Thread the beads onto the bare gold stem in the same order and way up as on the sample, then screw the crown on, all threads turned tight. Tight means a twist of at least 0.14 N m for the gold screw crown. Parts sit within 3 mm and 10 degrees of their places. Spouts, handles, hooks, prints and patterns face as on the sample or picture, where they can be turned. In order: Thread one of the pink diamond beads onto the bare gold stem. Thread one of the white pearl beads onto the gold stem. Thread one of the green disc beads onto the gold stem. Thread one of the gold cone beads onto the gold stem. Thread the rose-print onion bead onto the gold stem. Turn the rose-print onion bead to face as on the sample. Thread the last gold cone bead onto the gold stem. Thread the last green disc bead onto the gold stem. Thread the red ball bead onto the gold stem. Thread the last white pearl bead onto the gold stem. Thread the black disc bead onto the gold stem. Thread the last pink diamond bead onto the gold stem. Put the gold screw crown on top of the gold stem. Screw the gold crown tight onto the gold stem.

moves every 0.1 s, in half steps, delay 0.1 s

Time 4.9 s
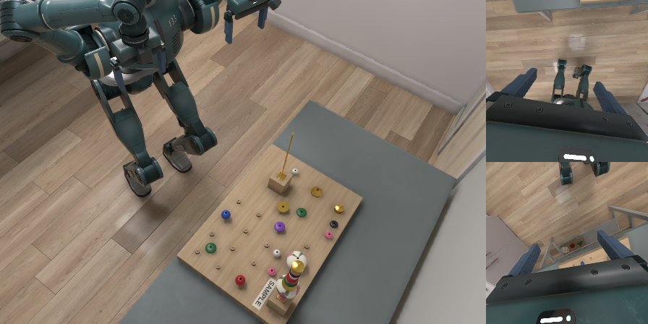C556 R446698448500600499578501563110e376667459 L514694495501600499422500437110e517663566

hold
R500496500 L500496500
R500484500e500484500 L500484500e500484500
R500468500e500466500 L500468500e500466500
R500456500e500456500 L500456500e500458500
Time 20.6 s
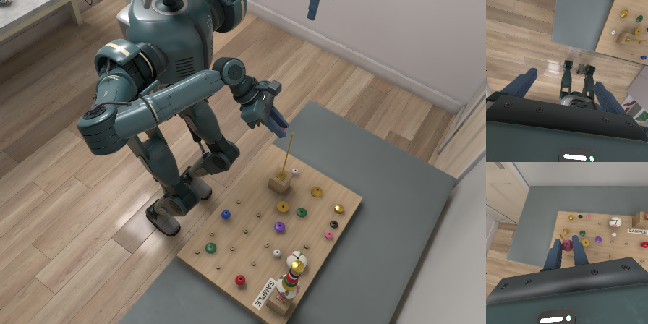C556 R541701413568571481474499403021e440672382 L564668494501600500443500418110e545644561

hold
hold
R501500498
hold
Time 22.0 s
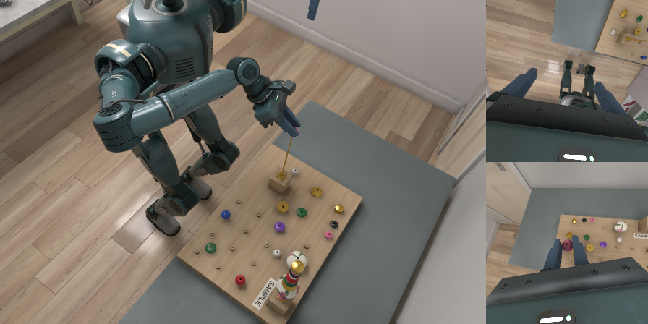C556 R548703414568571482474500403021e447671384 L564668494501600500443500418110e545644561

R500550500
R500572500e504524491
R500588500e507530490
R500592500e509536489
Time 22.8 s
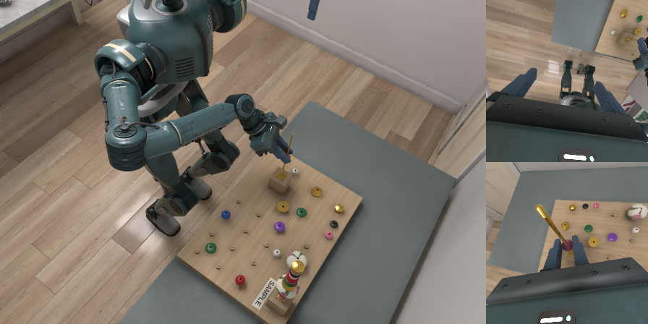C556 R548735413568571482474500403021e451684380 L564668494501600500443500418110e545644561

R500582500
R500560500
R498538499500500500510
R500516500
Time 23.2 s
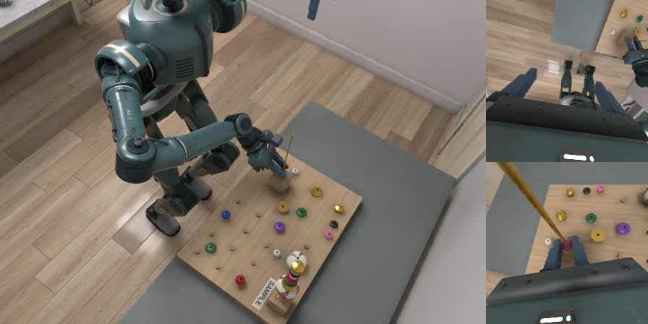C556 R548752413568571482474500403021e454694379 L565668494501600500443500418110e545644561

hold
hold
hold
hold
R478488505e483488496
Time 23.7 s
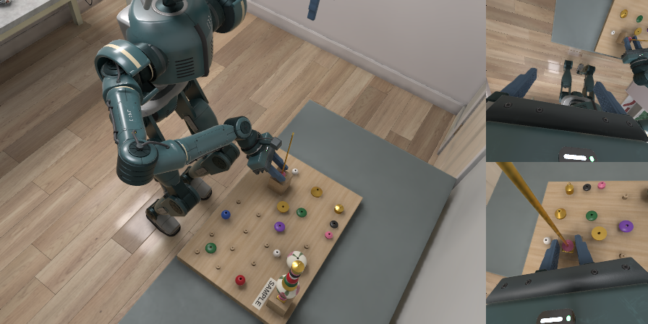C556 R548754413568571482474500403031e454695379 L565668494501600500443500418110e545644561

R460480514e474484495
R466480526500512500500
R489486536502524501500
R515496539500530500500
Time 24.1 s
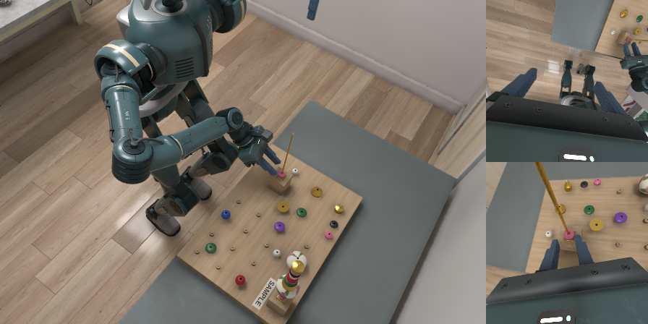C556 R542750417567571478468500405031e452693379 L564668494501600500443500418110e545644561

R536508536499534502500
R545516530499536502500
R547522523500538500500e592514553
R548530515500538500500e583516556
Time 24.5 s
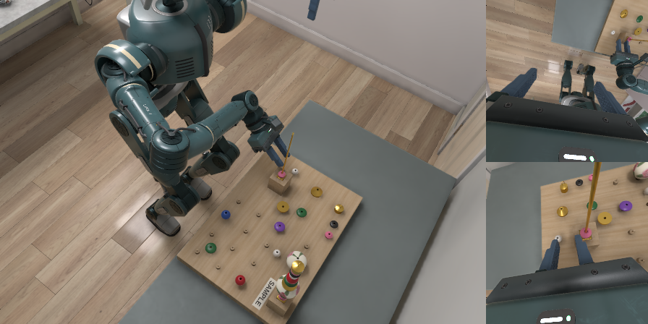C556 R550752425559571461445500417031e471694387 L565668494501600500443500418110e545644561

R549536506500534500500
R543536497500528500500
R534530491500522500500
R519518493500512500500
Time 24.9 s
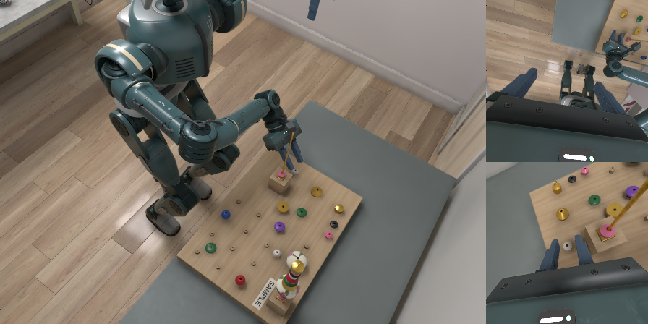C556 R560759425548571448426500432031e486699398 L565668494501600500443500418110e545644561

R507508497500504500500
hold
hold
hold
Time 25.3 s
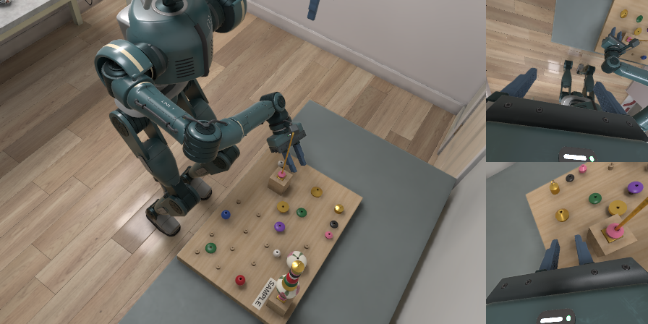C556 R562761425545571446424500435031e489701400 L564668494501600500443500418110e545644561

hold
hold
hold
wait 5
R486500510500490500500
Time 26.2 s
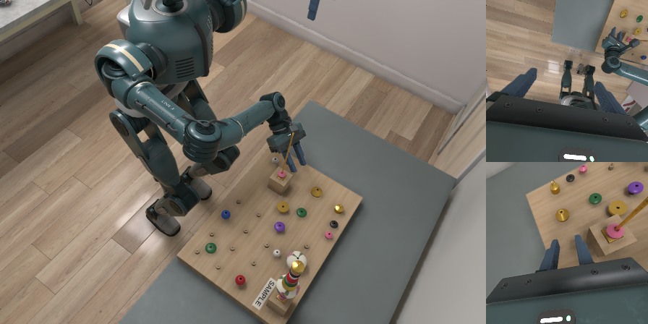C556 R562761425546571446424500435031e489701400 L565668494501600500443500418110e545644561

R472500520500478500500
R466500523500472500500
R464500526500470500500
R463502528500468500500
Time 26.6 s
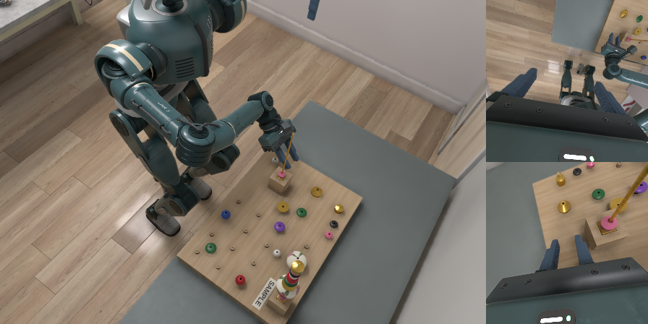C556 R556761429554571454436500424031e485700396 L564668494501600500443500418110e545644561

R463502528500468500500
R466500523500472500500e474486481
R472500520501478498500
R482500512500486500500
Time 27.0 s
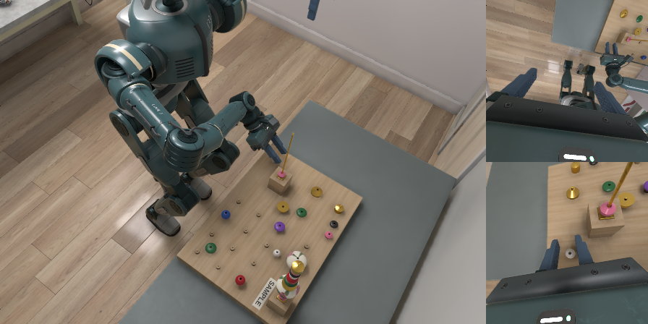C556 R548761434563570467454500411031e479698391 L564668494501600500443500418110e545644561

hold
hold
hold
hold
R499520502
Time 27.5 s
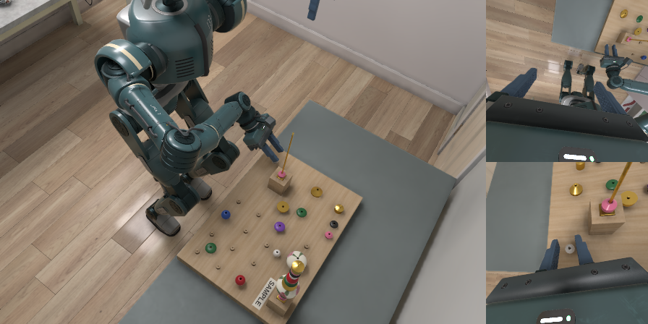C556 R546761435564571470458500409031e477698390 L565668494501600500443500418110e545644561

R497538501
R498538499
R500526500
R500514500
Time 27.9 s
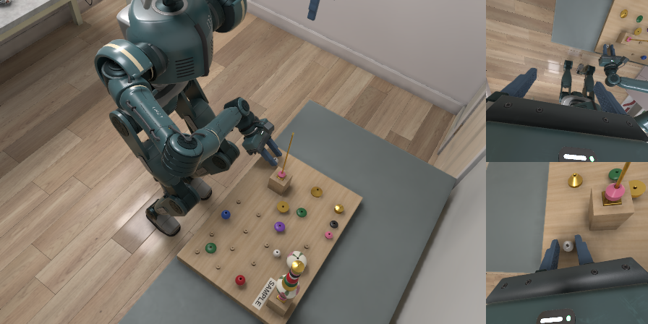C556 R546768435564571470458500409031e478702390 L565668494501600500443500418110e545644561

hold
hold
R500500500500500500497
hold
hold
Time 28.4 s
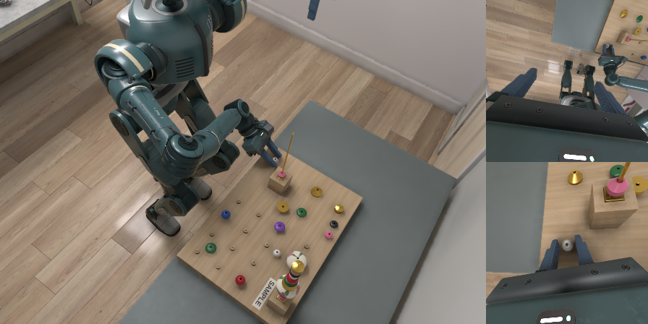C556 R546769435564571470458500409031e478703390 L565668494501600500443500418110e545644561

R500500500500500500497
hold
R500500500500500500497
hold
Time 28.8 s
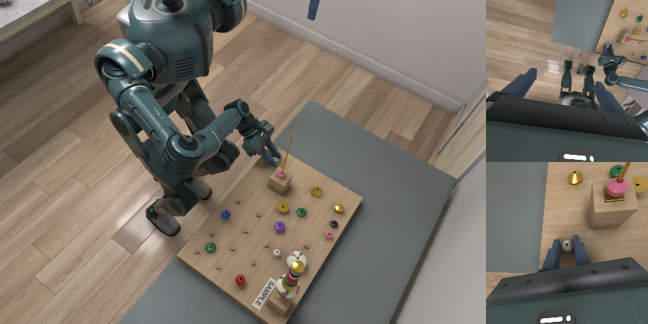C556 R546769435564571470458500409025e478703390 L565668494501600500443500418110e545644561

R500500500500500500497
hold
hold
R500500500500500500497
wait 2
R500478500
R498456499e492470495
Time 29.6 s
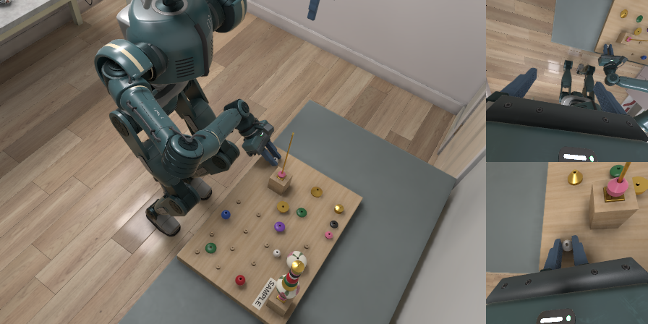C556 R546769435564571470458500409020e478703390 L565668494501600500443500418110e545644561

R497436493500498500500e484452492
R496422488e470446483
R492414483500496500500e460448481
R488410478500494500500e450446482
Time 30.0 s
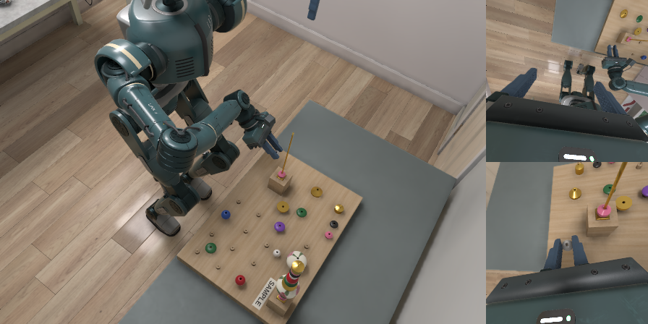C556 R546756434565571471459500409020e474694388 L565668494501600500443500418110e545644561

R488406475e445446481
R488406475500496500500e443450484
R488406475500494500500e443454489
R488408475500494500500e443460492
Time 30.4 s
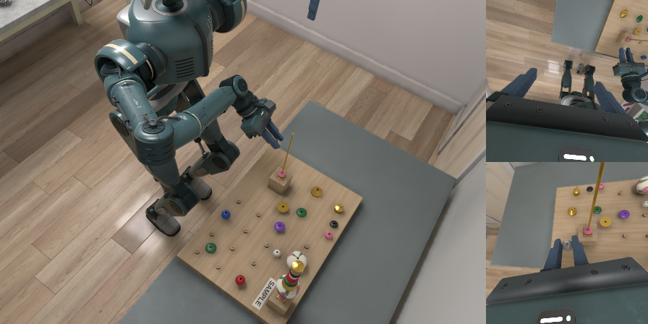C556 R543736429566571473462500407020e462683385 L565668494501600500443500418110e545644561

R489408473500496500500e447466494
R491408473500494500500e450472496
R497410467500492500500e453478495
R505416463500490500500e462486496
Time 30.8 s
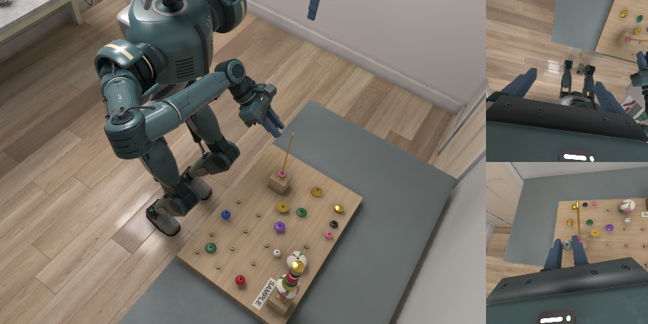C556 R540715423567571476466500406020e450675383 L565668494501600500443500418110e545644561

R512438463500490500500e476496496
R518462469500490500500e488500497
R513484480
hold
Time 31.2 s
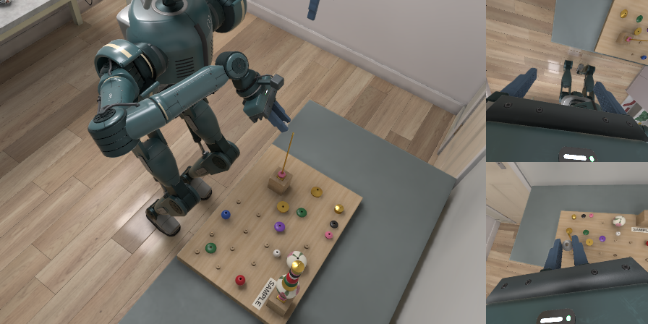C556 R542701416568571482474500403020e445673382 L564668494501600500443500418110e545644561

R501500498
hold
hold
R517502497
R529504493
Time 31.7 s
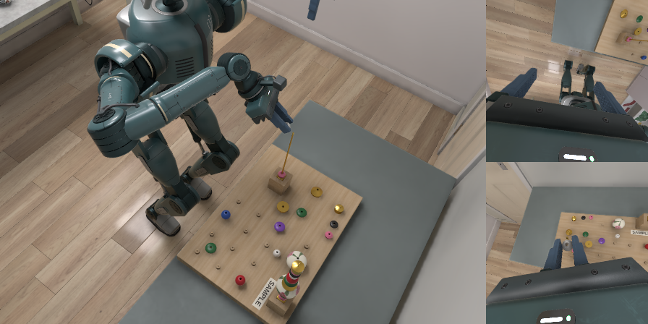C556 R543701415568571482474500403020e444674382 L565668494501600500443500418110e545644561

R526508493
R517510497
R508512498
R503516499
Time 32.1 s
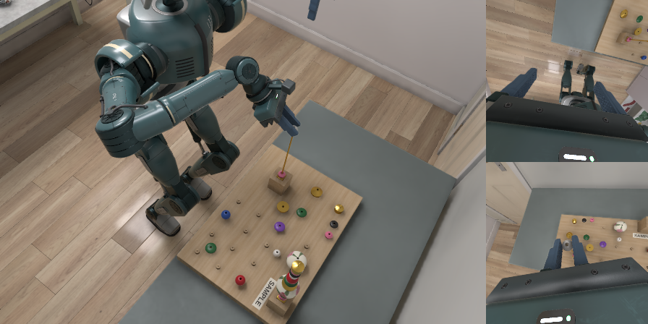C556 R548702414568571482474500403020e448674383 L565668494501600500443500418110e545644561

R500528500
R498542499
R500564500
R500580500e502532489
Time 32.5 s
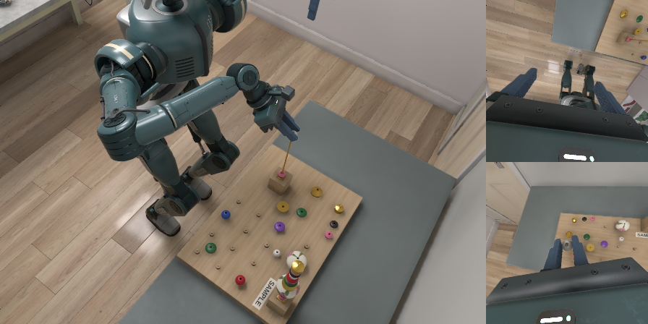C556 R548708413568571482474500403020e449677382 L565668494501600500443500418110e545644561

R500588500e504532491
R500590500e505534492
R499590502
R499588502
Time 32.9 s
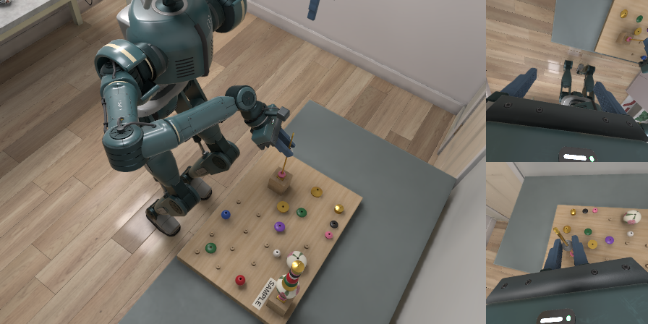C556 R548727413568571482474500403020e450684380 L565668494501600500443500418110e545644561

R500584500
R500578500
R500556500e507526497
R500534500500500500510e506514499
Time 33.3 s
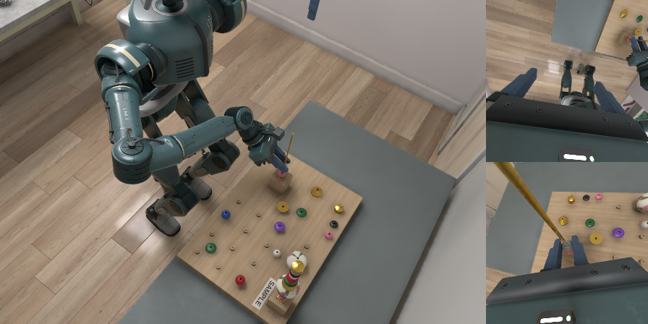C556 R548745413568571482474500403020e452694378 L565668494501600500443500418110e545644561

R499516502e503506499
hold
hold
hold
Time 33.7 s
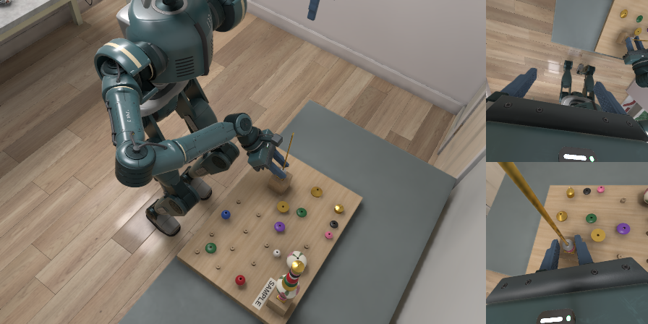C556 R548750414568571482474500403030e453696378 L565668494501600500443500418110e545643561

hold
R482490502
R463478505500498500513
R455468492500494500500
R462464470500488500500
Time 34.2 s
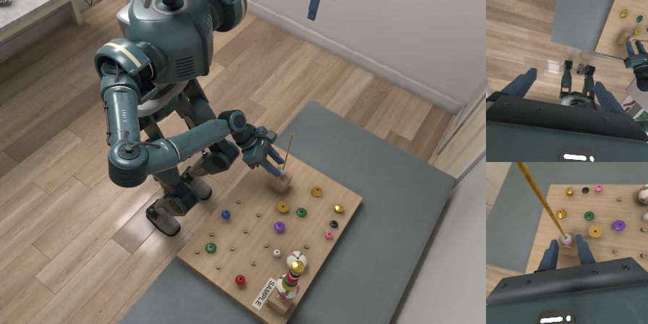C556 R543747414569571483476500403039e449695378 L565668494501600500443500418110e545643561

R487472446500480500500
R514488431500472500500
R534508434500468500500
R545524446500466500500e509502501
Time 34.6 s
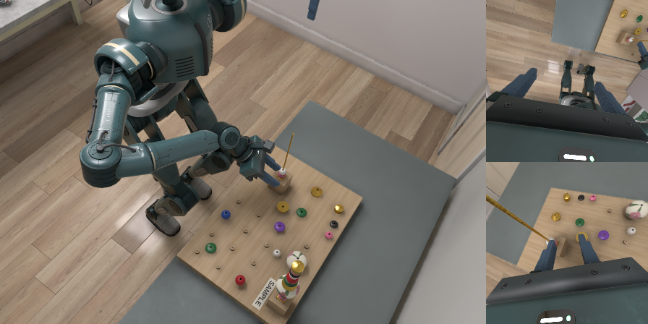C556 R542743402570571494492500400043e436693376 L564668494501600500443500418110e545643561

R554540461500466500500e537510502
R561548473499468497500e553522503
R562558481498468499500e563538505
R559562486498468499500
